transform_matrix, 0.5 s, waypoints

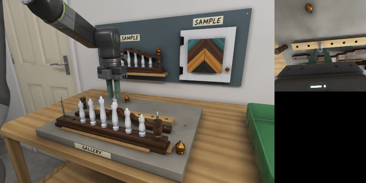R 512 -188 114, 0 0 -100, -40 -92 0, 22. Camera -130 -328 327, 95 7 -30, 5 -100 -5
matrix: 0.916 -0.402 0.001 0.512 -0.402 -0.916 -0.001 -0.188 0.001 0.000 -1.000 0.114; gripper: 0.022

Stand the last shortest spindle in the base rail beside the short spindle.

matrix: 0.916 -0.402 0.002 0.512 -0.402 -0.916 -0.001 -0.188 0.003 0.000 -1.000 0.126; gripper: 0.000
